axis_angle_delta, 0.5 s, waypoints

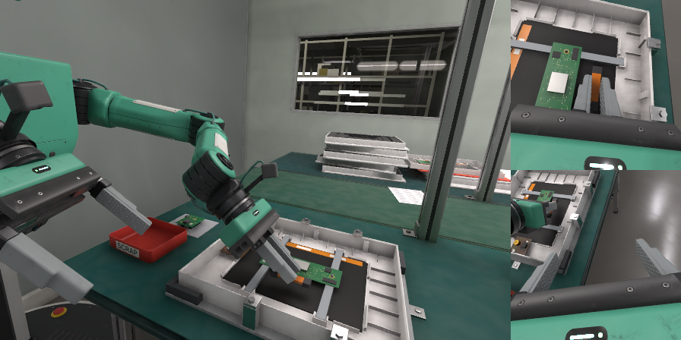R 556 -243 146, 76 10 -64, 12 -99 -1, 110. L 750 -91 44, 74 -20 -65, -27 -96 0, 13. Base. Camera 745 -466 308, -15 96 -25, 98 17 5

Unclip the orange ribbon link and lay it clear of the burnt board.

right position: 0.0 0.0 0.0
left position: -0.1 0.0 -1.0; rotation: -0.70 -0.68 -0.21 0.1; gripper: 0.0
base: 0.0 0.0 0.0
